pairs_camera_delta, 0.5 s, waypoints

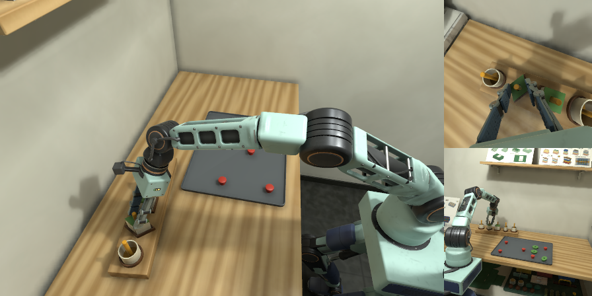R -244 193 757, -40 79 47, -50 -62 61, 38. Base. Camera 1606, 1 -70 -71

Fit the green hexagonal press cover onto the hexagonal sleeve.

position x=+0 y=+2 z=+2 grip=+16 | base forward=+0 left=+0 turn_left=+0.0
